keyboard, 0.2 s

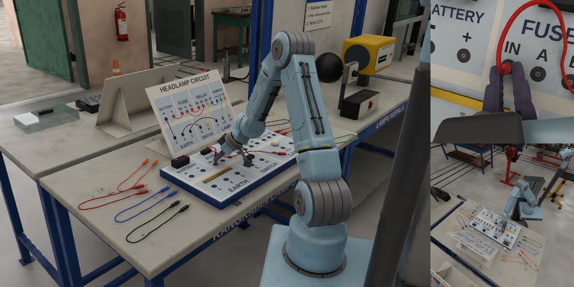R 9 635 1199, -59 78 21, 35 1 94, 10. Base. Camera 666, 0 43 90, 100 0 0

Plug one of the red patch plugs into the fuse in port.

> f4 s1 x10
